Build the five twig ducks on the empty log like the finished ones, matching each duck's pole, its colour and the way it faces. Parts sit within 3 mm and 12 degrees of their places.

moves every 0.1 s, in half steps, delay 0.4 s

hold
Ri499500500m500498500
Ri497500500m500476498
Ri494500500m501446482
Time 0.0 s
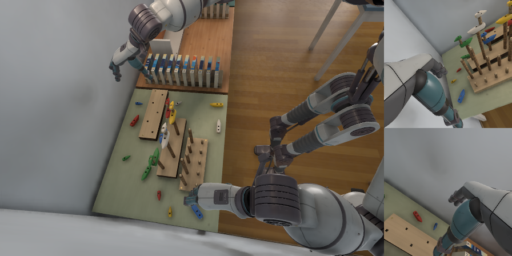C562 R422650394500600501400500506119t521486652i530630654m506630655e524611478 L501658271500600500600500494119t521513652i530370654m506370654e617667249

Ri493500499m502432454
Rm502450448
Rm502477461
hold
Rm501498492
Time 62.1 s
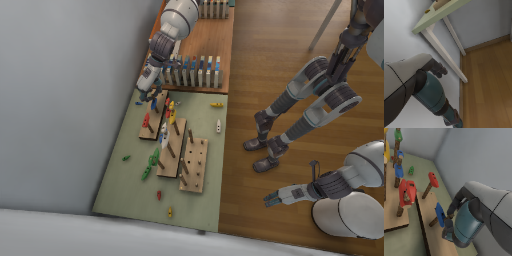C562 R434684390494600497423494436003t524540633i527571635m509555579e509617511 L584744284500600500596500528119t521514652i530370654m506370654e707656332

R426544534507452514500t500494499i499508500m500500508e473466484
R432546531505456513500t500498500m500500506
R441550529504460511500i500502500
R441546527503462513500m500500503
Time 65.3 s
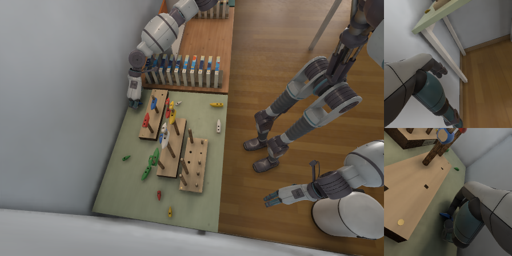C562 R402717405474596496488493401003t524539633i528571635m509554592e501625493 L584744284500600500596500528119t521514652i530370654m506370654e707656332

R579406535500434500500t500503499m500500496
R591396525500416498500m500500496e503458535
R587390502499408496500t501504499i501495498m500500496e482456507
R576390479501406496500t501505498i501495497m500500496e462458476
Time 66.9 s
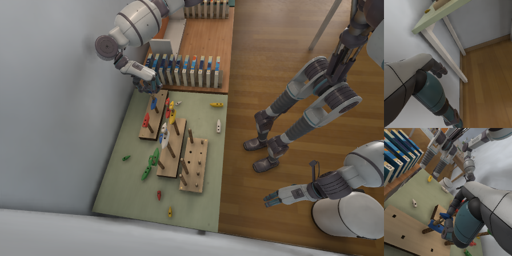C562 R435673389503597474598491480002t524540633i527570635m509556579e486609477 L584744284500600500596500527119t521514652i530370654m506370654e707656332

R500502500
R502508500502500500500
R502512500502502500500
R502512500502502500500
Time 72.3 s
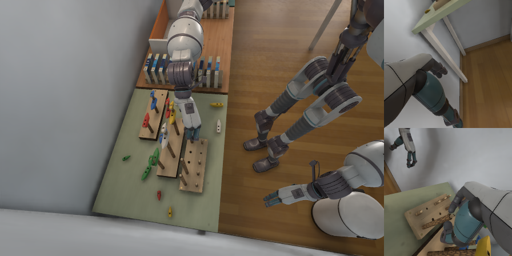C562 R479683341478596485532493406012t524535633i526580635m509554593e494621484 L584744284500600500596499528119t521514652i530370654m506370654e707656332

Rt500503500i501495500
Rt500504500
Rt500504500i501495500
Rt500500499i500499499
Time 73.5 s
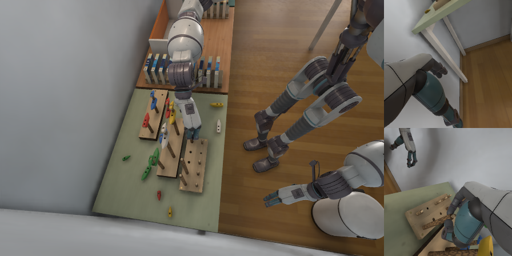C562 R479683341478596485532493406002t524540633i528570635m509554589e494621484 L584744284500600500596500528119t521514652i530370654m506370654e707656332

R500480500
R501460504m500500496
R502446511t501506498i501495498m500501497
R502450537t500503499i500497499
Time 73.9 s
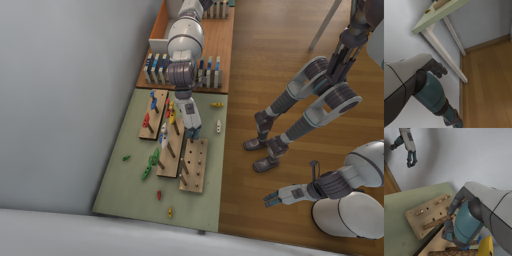C562 R479682341478596485532493406001t524540633i527570635m509554584e494621484 L584744284500600500596500528119t521514652i530370654m506370654e707656332

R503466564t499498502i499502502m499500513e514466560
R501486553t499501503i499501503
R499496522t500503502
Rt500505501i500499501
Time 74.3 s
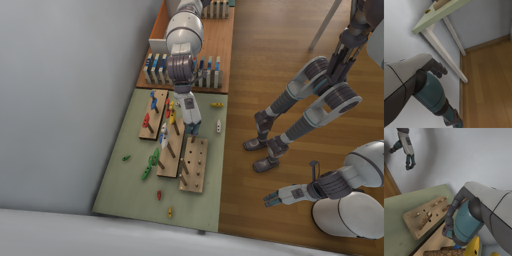C562 R479674342478596485532493406000t525546631i528565633m509555580e493618485 L584744284500600500596500528119t521514652i530370654m506370654e707656332

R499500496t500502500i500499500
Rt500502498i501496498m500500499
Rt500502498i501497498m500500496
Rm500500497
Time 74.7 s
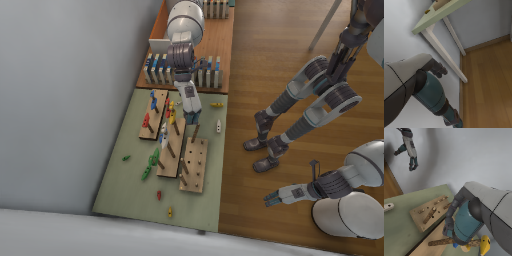C562 R479671351478596485532493406000t524548634i528566636m508554593e495613494 L584744284500600500596500528119t521514652i530370654m506370654e707656332

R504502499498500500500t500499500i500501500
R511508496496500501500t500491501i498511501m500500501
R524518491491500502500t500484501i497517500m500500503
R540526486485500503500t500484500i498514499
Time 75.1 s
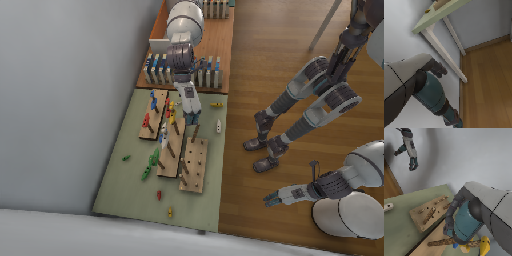C562 R479671351478596485532493406000t524549633i528565635m508554590e495613494 L584744284500600500596500528119t521514652i530370654m506370654e707656332

R539524488485500503500t500488500i498513499
R528516492489500504500i499507500
R511508496
hold
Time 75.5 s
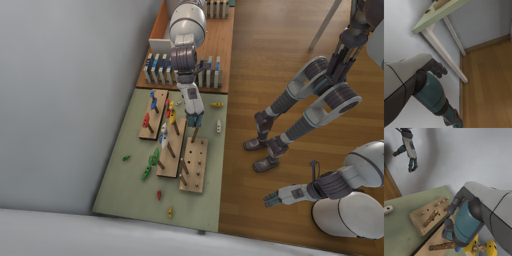C562 R484674348477595479532488406011t524535634i526580635m508554592e498617495 L584744284500600500596499528119t521514652i530370654m506370654e707656332

R500502500
hold
Rt500501500i500499500
R500508500t500505500i501496500
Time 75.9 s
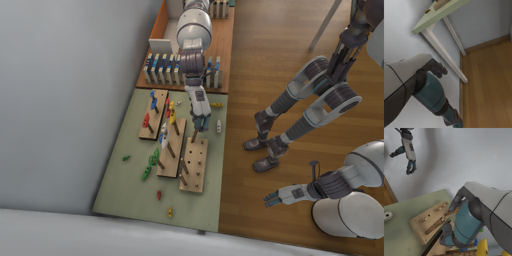C562 R488676347475594475533484407020t524530634i525586635m508554593e500620496 L584744284500600500596500528119t521514652i530370654m506370654e707656332

R500518500i501495500
R500528500i501495500
R500530500t500502500i500495500
R500526500i500495500
R500518500t500502500i500495500
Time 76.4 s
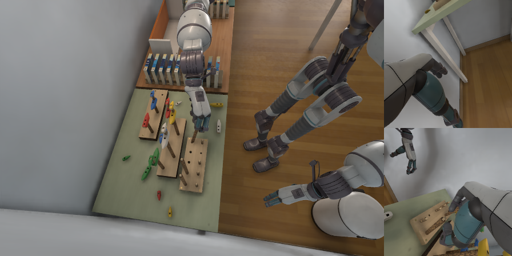C562 R488678347475594475533484407015t524533634i526583635m508554593e501621496 L584744284500600500596500527119t521514652i530370654m506370654e707656332

R500510500t500503499i501495500
Rt500504500i501495500
Ri501495500
Rt500503500i500495500
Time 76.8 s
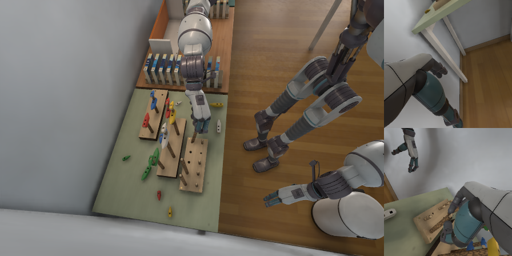C562 R488683347475594475533484407010t524535634i526578635m508554593e501623496 L584744284500600500596499528119t521514652i530370654m506370654e707656332

Rt500504500i500495500
Rt500500499i500499499
Rt500502498i500498498m500500498
R500494500t501505497i501496497m500499496
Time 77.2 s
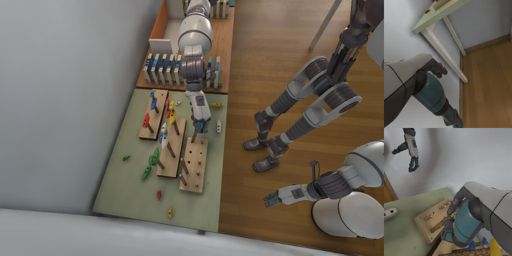C562 R488684347475594475533484407003t524539634i527572636m508554593e502624496 L584744284500600500596500528119t521514652i530370654m506370654e707656332

R500486500i501495497
R500468502t501507498i501494498m500500496
R501452506500500498500m500500496
R498448528503500496500i501494498m501500496
R494462558505500495500m501500496e506454548
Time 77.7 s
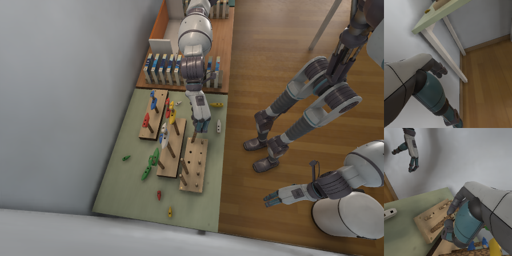C562 R488683347475594475533484407002t524540633i527571635m508553590e501623496 L584744284500600500596500528119t521514652i530370654m506370654e707656332

R487480591506500493500m500500496e522448572
R478492614506500489500e535446585
R468498624509500488500m500500496e544448585
R456500624509498488500e542452572
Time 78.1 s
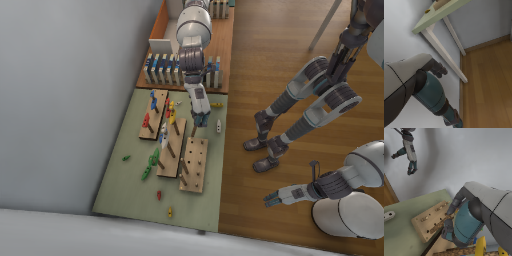C562 R487674351476594476532484407001t524540633i527571635m509553585e501619498 L584744283500600500596500528119t521514652i530370654m506370654e707656332

R441500614509498488500
R431502606509500486500m500502499
R418500597511500486500
R408502589511500488500
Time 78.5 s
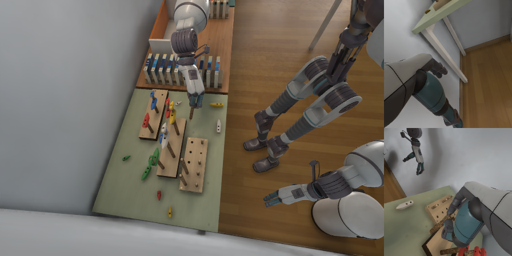C562 R483672374483597481531487406001t524540633i527571635m509554581e507609514 L584744284500600500596500527119t521514652i530370654m506370654e707656332

R395502580511498488500e486488491
R385502572511498488500e472492476
R386502558510500490500e465498464
R395504545508500491500e462504457
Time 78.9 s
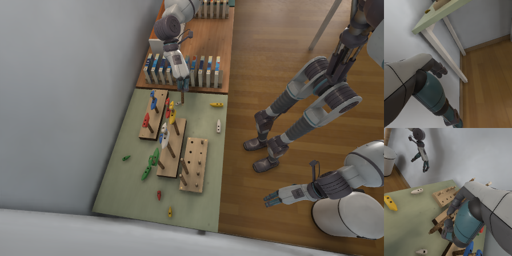C562 R469673396492599486531490406002t524540633i527570635m509555579e514603524 L584744284500600500596500528119t521514652i530370654m506370654e707656332

R423506529508500493500
R454506515
R478502506
R493500503502500500500
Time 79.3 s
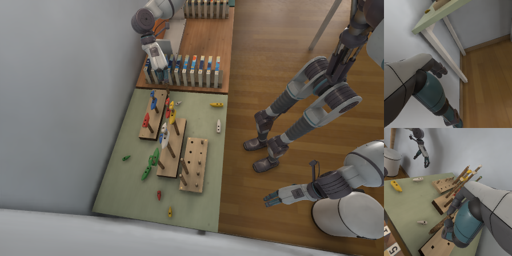C562 R447673410500600492531492405002t524540633i527570635m509556579e510601520 L584744284500600500596500528119t521514652i530370654m506370654e707656332

hold
R500502500
hold
hold
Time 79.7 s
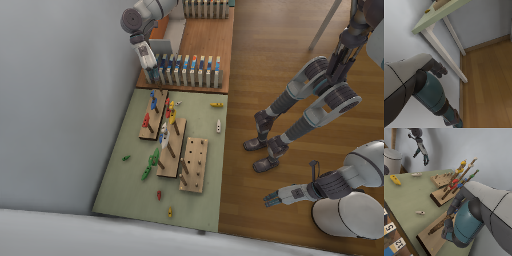C562 R438674413503600495531494405002t524540633i527570635m509556579e505602514 L584744284500600500596500528119t521514652i530370654m506370654e707656332

R500502500
R500506498
R499510496
R499512496
R498512498
R500512500
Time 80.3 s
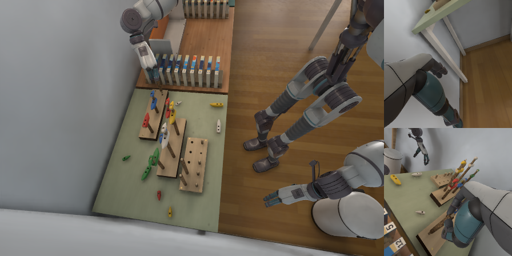C562 R438674413503600495531494405002t524540633i527570635m509556579e505602514 L584744284500600500596500528119t521514652i530370654m506370654e707656332

R500510500
R500510502498500502500
R502510502
R501512504498498502500
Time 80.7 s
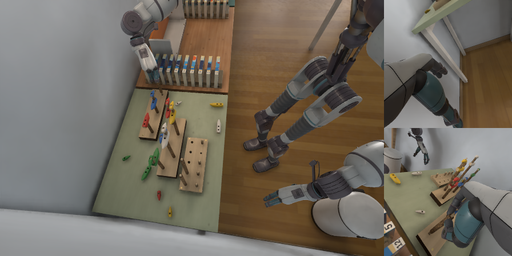C562 R438676413503600495531494405002t524540633i527570635m509556579e504603513 L584744284500600500596499528119t521514652i530370654m506370654e707656332

R502512502
R500514500
R500512498
R500510500
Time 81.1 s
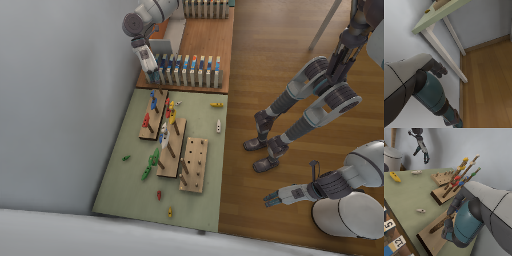C562 R438679413502600494531494405002t524540633i527570635m509556579e505604513 L584744284500600500596500527119t521514652i530370654m506370654e707656332

R500506500
hold
hold
hold
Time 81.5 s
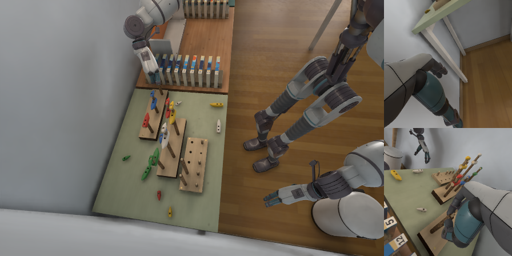C562 R438681413502600493532493405002t524540633i527570635m509556579e505606513 L584744284500600500596500528119t521514652i530370654m506370654e707656332

Rt500503499i501497498
R500500500t500500501i500499500
Rt500499500i500501500
Rt500499500
Rt500499499i500501499
Rt501499500i500501500
R500494500t500495500i499506500m500500501
R500488500t500493501i498510500m500499506
R500476500t500496500i499508500m500500507
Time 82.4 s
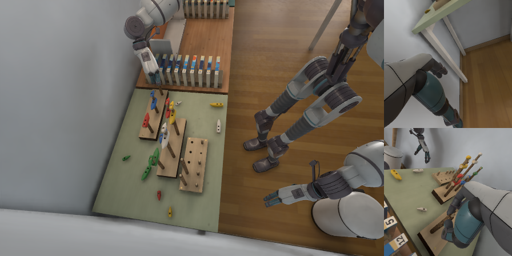C562 R439682413502600493532493405004t524539633i527572636m509556579e505606513 L584744284500600500596500528119t521514652i530370654m506370654e707656332

R500468500t500499500i500503500m500500507
R500466500t500503500m500500507e499480506
R500474500m500499506
Rt500502500m500499505
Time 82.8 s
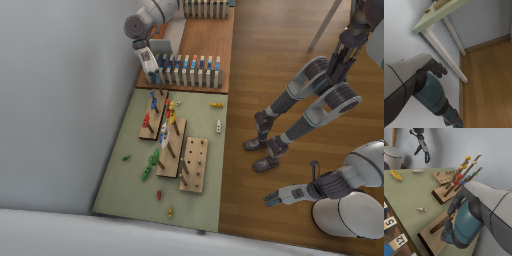C562 R438681413502600493532493405011t524535633i526577635m509555581e505606513 L584744284500600500596500528119t521514652i530370654m506370654e707656332

R500498500
hold
hold
hold
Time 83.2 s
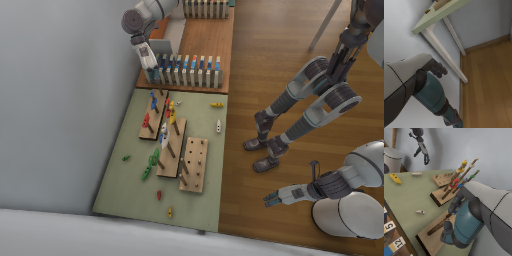C562 R438674413501600493532493405012t524535634i526580635m509555590e505602514 L584744284500600500596500527119t521514652i530370654m506370654e707656332

hold
hold
Re498490502
Re493474503
